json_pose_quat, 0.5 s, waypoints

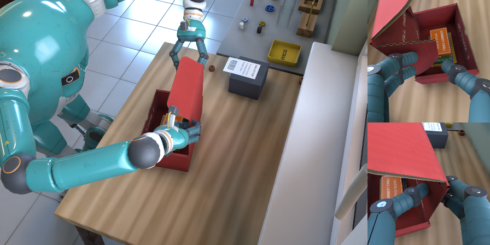R 628 -162 180, 15 84 -53, 99 -8 15, 0, tips 0 -8 142, 12 10 145, -12 10 145. L 547 43 182, 17 -74 -65, -98 -4 -22, 34, tips 0 27 146, 12 -23 145, -12 -26 147. Base. Camera 845 -773 1000, -22 59 -78, 93 36 0
{"right": {"position": [0.628, -0.162, 0.180], "rotation": [0.279, -0.616, -0.619, -0.398], "gripper": 0.000, "thumb": [0.000, -0.008, 0.142], "index": [0.012, 0.010, 0.145], "middle": [-0.012, 0.010, 0.145]}, "left": {"position": [0.547, 0.043, 0.182], "rotation": [0.212, 0.622, -0.660, 0.363], "gripper": 0.034, "thumb": [0.000, 0.027, 0.146], "index": [0.012, -0.023, 0.145], "middle": [-0.012, -0.026, 0.147]}, "base": [0.000, 0.000, 0.000]}

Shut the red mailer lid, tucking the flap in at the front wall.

{"right": {"position": [0.599, -0.158, 0.169], "rotation": [0.225, -0.525, -0.701, -0.427], "thumb": [0.000, 0.014, 0.130], "index": [0.012, -0.012, 0.134], "middle": [-0.012, -0.012, 0.133]}, "left": {"position": [0.515, 0.043, 0.158], "rotation": [0.221, 0.627, -0.658, 0.353], "gripper": 0.035, "index": [0.012, -0.024, 0.147]}}
